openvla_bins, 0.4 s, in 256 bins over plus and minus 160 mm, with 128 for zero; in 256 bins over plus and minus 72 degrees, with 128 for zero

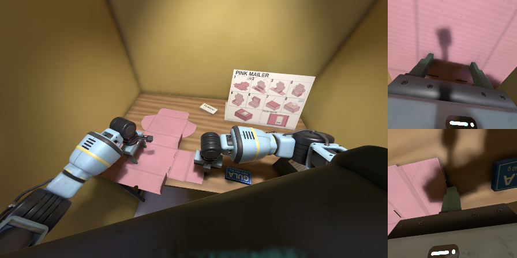R 61 190 610, 1 64 77, 97 18 -17, 0. L -278 128 667, -1 64 77, -23 74 -63, 85. Base. Camera 606, 0 -64 -76

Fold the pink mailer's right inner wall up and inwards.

111 105 106 141 130 126 0 128 128 128 128 128 128 197 128 128 128
